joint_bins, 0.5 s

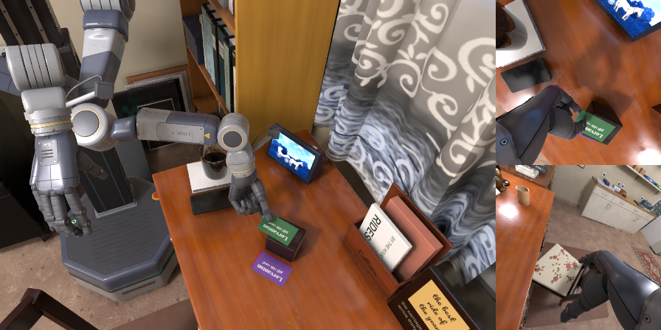R joints -69 62 40 84 -60 -94 35, 507 79 278, 4 18 -98, 92 -40 -4, 96, tips 15 -12 123, 21 106 124, 4 106 125, -13 107 122, -28 104 102. L joints -21 56 89 84 141 75 -54, 538 418 63, 83 17 -53, 52 11 85, 2, tips 15 -34 124, 16 -57 125, 6 -44 75, -10 -40 66, -22 -39 59. Torso joints 592. Camera 937 190 794, -60 26 -76, 39 92 1

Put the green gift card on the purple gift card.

128 128 128 128 128 128 128 255 128 128 128 128 128 128 128 128 128 128 128 128 128 128 128 131 141 117 135 116 143 130 1 128 122 128 128 132 129 128 128 128 128 128 128 128 128 128 128
